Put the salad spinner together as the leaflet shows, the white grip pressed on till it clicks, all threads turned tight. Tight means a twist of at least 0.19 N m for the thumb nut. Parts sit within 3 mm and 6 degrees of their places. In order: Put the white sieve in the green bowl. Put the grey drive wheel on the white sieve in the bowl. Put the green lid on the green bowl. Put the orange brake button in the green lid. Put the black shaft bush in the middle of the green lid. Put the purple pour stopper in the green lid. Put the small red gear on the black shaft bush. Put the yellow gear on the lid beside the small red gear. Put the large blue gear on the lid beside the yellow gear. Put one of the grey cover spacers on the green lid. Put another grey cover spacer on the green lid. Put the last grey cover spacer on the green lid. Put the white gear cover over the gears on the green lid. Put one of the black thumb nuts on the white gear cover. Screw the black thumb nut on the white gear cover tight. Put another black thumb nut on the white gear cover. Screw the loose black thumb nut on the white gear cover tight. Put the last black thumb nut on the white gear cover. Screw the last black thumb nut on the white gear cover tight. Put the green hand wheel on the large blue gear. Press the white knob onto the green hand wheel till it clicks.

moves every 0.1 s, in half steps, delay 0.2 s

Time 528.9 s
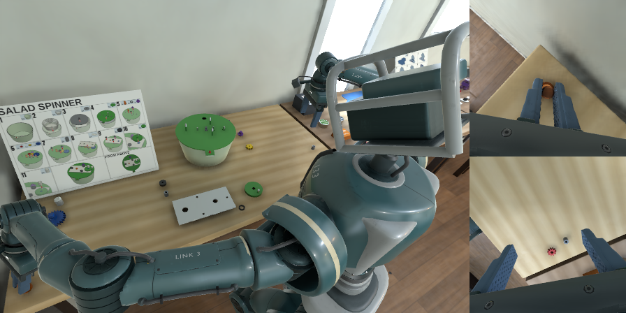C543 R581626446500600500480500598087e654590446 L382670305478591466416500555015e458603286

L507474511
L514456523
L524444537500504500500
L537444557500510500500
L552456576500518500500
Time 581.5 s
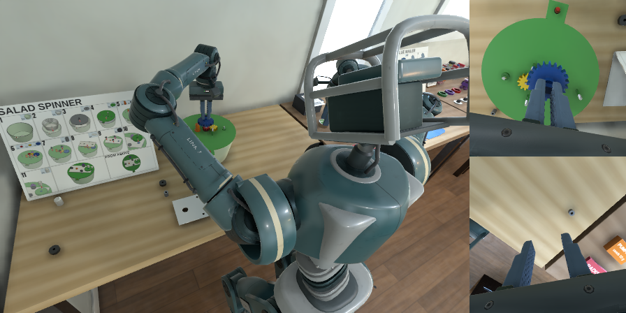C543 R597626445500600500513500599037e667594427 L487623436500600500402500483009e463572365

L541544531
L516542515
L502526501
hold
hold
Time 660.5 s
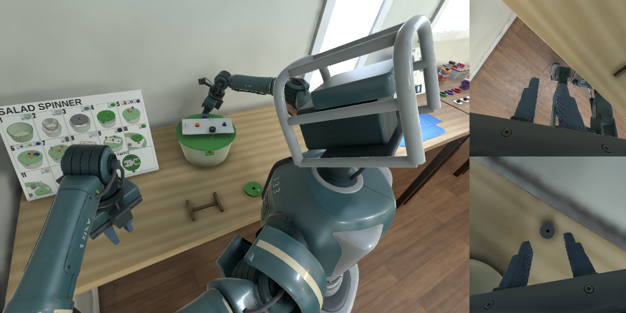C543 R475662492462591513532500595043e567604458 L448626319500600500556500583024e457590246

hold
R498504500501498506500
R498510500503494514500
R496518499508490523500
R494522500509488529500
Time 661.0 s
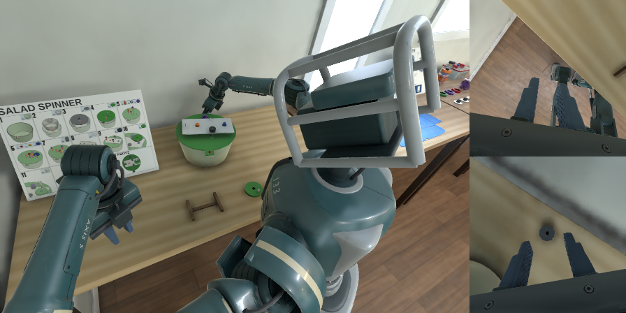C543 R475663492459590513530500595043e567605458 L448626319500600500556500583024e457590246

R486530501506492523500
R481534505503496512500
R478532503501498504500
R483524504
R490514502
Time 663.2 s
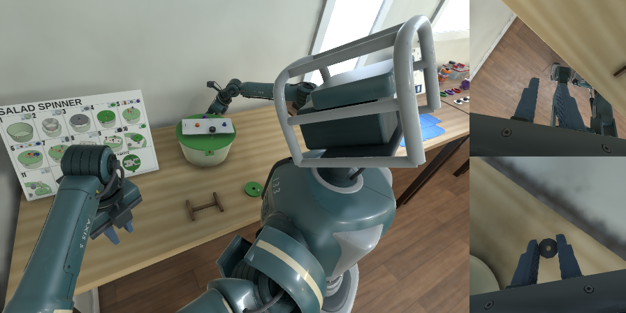C543 R477662491443581514524500597024e581607460 L448626319500600500556500583024e457590246

R502424450498462500500
R482422435498444499500
R466430420500434498500e463480499
R457442410500432500500e446476497
R453460404500434500500e435484496
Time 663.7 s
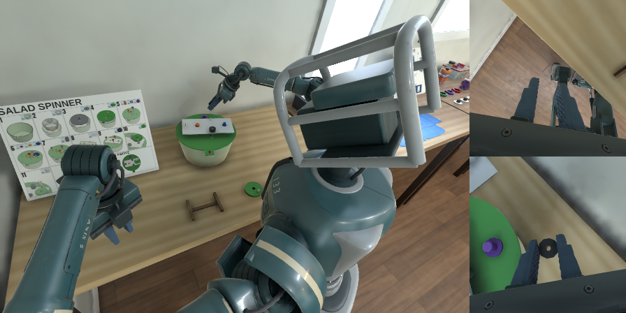C543 R482640480441581499498500600024e587602460 L448626319500600500556500583024e457590246

R455478402500432500500
R454490398498430500500
R453500396498432500500
R452502399500434500500
R458500407500440500500
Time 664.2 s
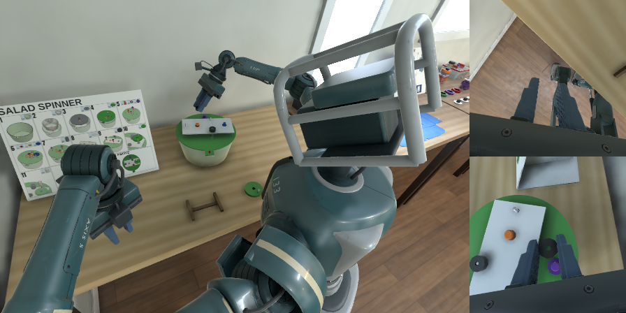C543 R471631455453581465441500581024e570599458 L448626319500600500556500583024e457590246

R467500426500452500500
R477500448500466500500
R486500470500480500500
hold
hold
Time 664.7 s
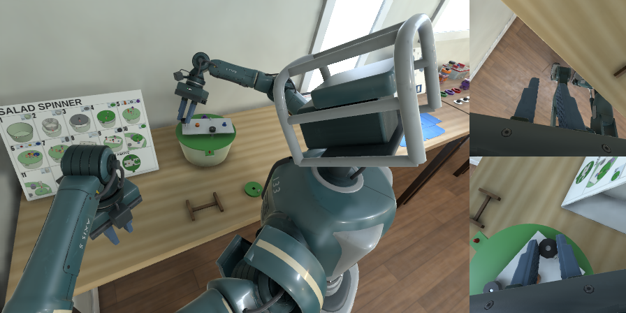C543 R462631434473581448411500546024e549600451 L448626319500600500556500583024e457590246

hold
R505504511
R508508523
R511512528
R510514522
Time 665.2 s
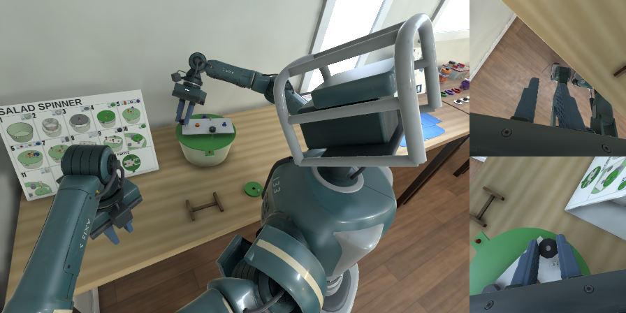C543 R461631432476581446408500540024e548600450 L448626319500600500556500583024e457590246

R505510513
hold
hold
hold
hold
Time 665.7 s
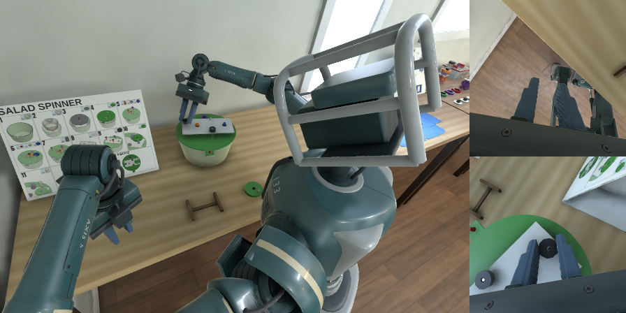C543 R463633437476581446409500541024e549601451 L448626319500600500556500583024e457590246

R500502498
R500506498
R500510500
R500514500
R500516500
R498508500
hold
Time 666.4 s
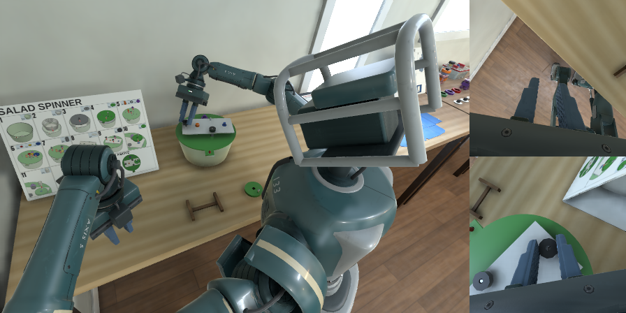C543 R463635437476581446409500541024e549602451 L448626319500600500556500583024e457590246

hold
hold
R500504500500500500511
hold
hold
hold
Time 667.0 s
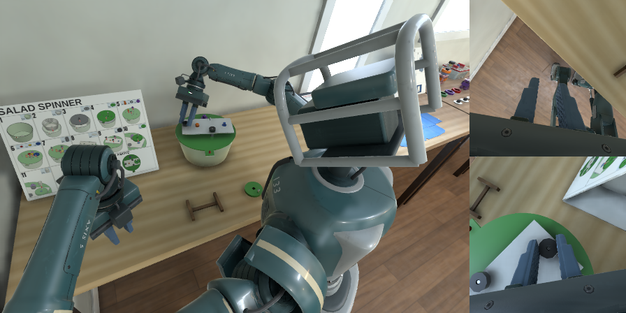C543 R463636437476581446409500540024e549602451 L448626319500600500556500583024e457590246

R500498500502496500500
R500498500504488501500
R502500500507476504500
R504500499512464507500
R504500499517450510500
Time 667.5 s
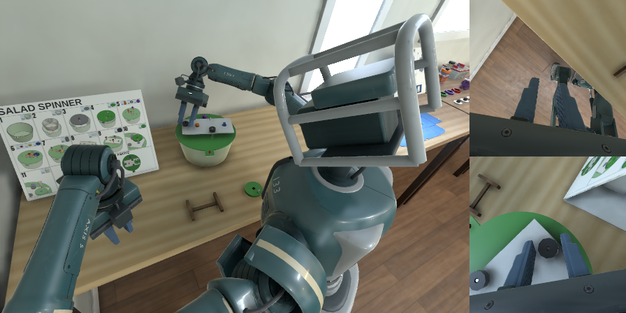C543 R463636437478582446407499537035e548602451 L448626319500600500556500583024e457590246

R504500499522438513500
R504502499524430515500
R502502501524426515500
R502502501526426514500
R502502501526426514500
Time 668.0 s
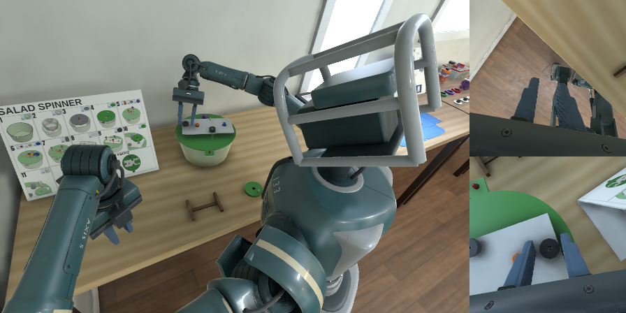C543 R464637436493588454401487489035e540600446 L448626319500600500556500583024e457590246

R502502501526426514500e491478488
R501500504524426515500
R499500504524426515500
R497500503524426515500
R497500503524434513500
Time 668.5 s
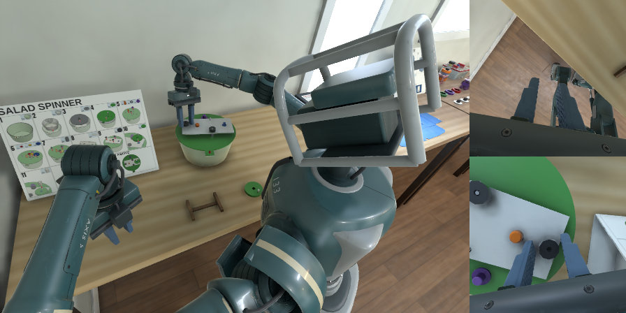C543 R464637437505597476432486428035e535595441 L448626319500600500556500583024e457590246

R497498503519444512500
R499498502515456509500
R499500502510470506500
R499500502507482504500
hold
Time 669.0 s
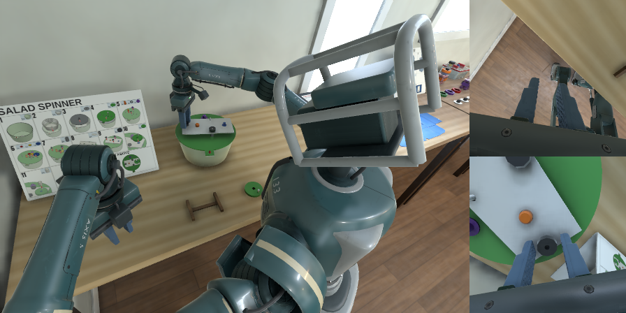C543 R464637438502600496479496402035e537593442 L448626319500600500556500583024e457590246

hold
hold
R500502498498500499465
hold
R500500500500500500500
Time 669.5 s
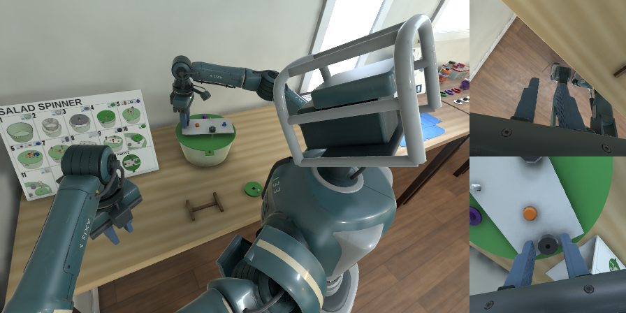C543 R463637438500600500490500400035e538593443 L448626319500600500556500583024e457590246

hold
hold
hold
R500500500500526500500
R500500500500574500500
R500500500502610500500
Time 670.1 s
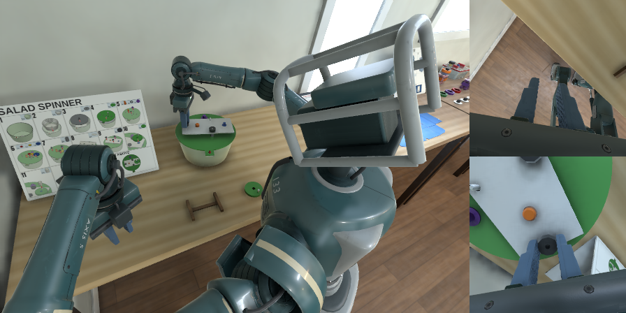C543 R463637438500600500490500400024e538593443 L448626319500600500556500583024e457590246

R500500500502622500500
R500500500502624501500
R500500500502622500500
R500500500502622500500e501488498
R500500500502624500500
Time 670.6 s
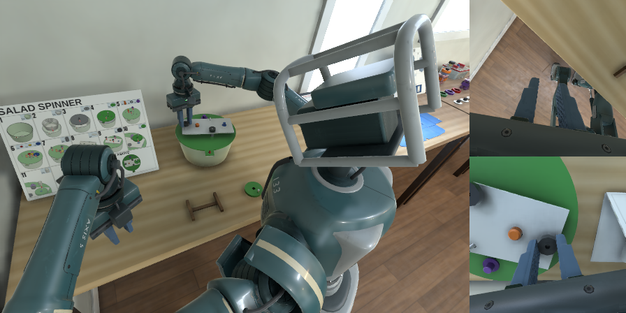C543 R463637438500600499416499445024e538592443 L448626319500600500556500583024e457590246

R500500500502624500500
R500500500502622500500
R500500500502622500500
R500500500502624500500
R500500500500622500500
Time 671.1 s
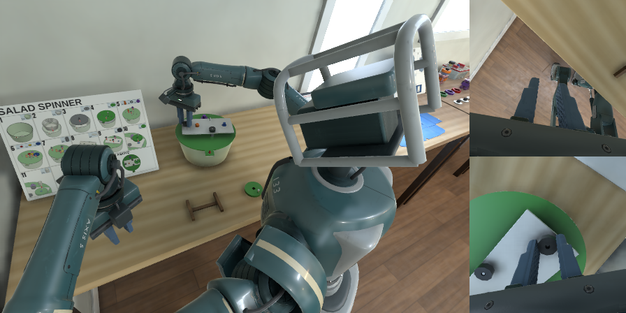C543 R463637438500600500408500540024e538590443 L448626319500600500556500583024e457590246

R500500500502624500500
R500500500502624500500
R500500500502624500500e501484496
R500500500502622500500
R500500500502624500500
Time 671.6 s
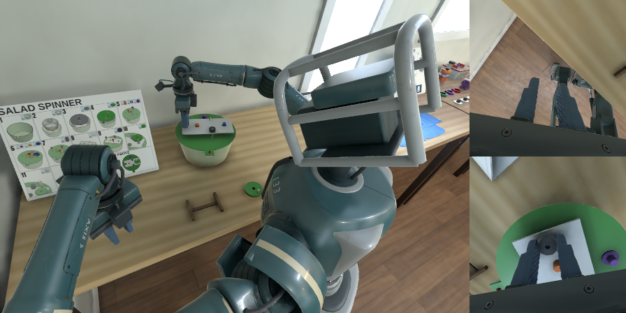C543 R463637438500600500506500600024e538589442 L448626319500600500556500583024e457590246

R500500500502622500500
R500500500502622500500
R500500500502624500500
R500500500502624500500
R500500500502624500500
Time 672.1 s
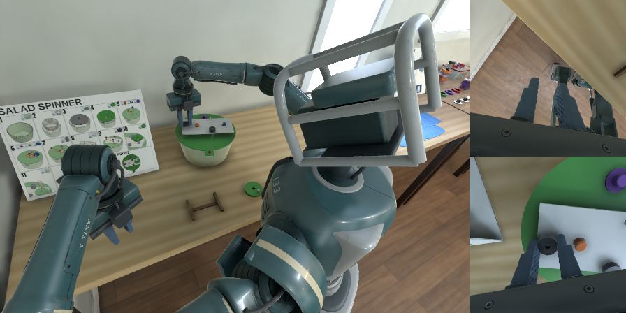C543 R463637438500600499592500540024e539587442 L448626319500600500556500583024e457590246

R500500500502624500500
R500500500501624498500
R500500500501624498500
R500500500500596500500
R502500500500550500500
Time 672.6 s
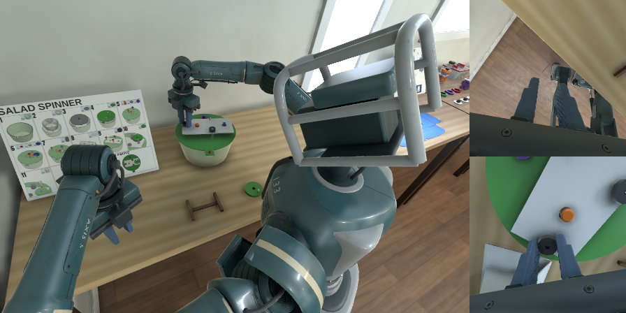C543 R463637438500600500576500435024e539585441 L448626319500600500556500583024e457590246

hold
hold
R500500500
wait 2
R500500500500500500510
R500500500500500500507e499490496
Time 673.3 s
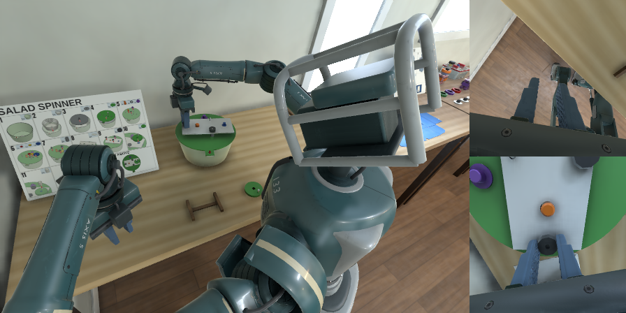C543 R463637438500600500541500409024e539584441 L448626319500600500556500583024e457590246

Re499490496
R500498500
R500500500500472500500
R500500500500426500500
R500500500500392500500
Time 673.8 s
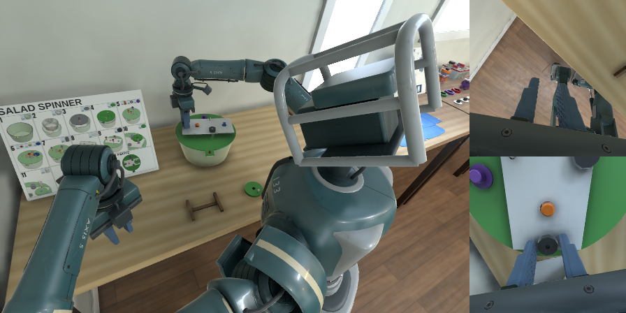C543 R463637438500600500541500409031e539582440 L448626319500600500556500583024e457590246

R500500500500380500500
R500500500500376498500
R500500502500376498500
R500500500500376500500
R500500500500378500500
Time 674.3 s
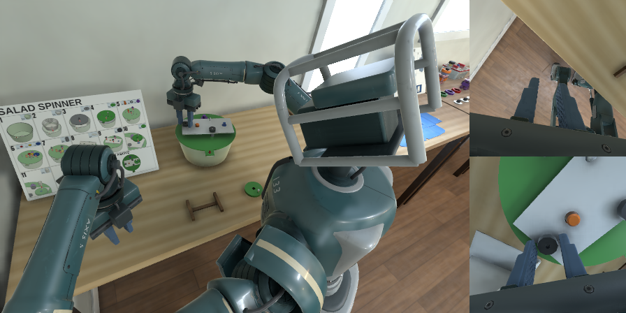C543 R463637438500600500597500474031e539585441 L448626319500600500556500583024e457590246

R500500500498378500500
R500500500498378500500
R500500500500376500500
R500500500500376500500
R500500500500376500500
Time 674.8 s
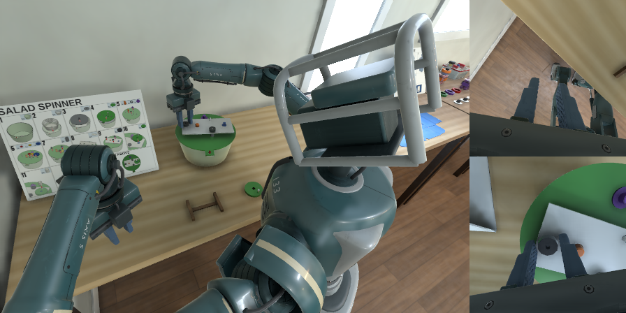C543 R463637438500600500566500575031e539588442 L448626319500600500556500583024e457590246

R500502500500378500500
R500500500500378500500
R500500500500378498500
R500500500500376498500
R500500500500376500500e498500500
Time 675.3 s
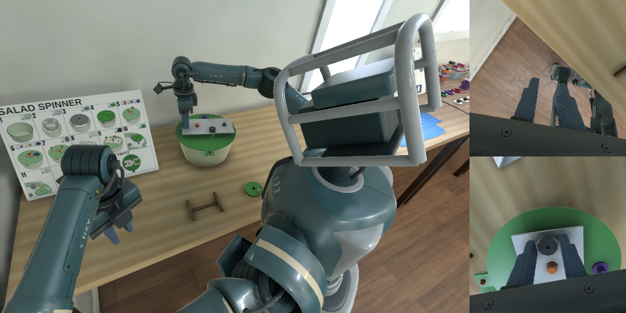C543 R463637438500600500462500593031e539590443 L448626319500600500556500583024e457590246

R500500500498378500500
R500500500498378500500
R500502500500378500500
R500500500500378500500
R500500500500376498500
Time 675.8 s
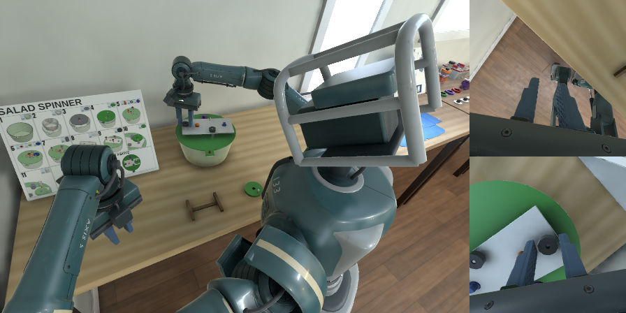C543 R463637438500600500402500518031e539591443 L448626319500600500556500583024e457590246

R500500500500378498500
R500500500500378500500
R500500500500376500500
R500500500500402500469
R500500500500450500500
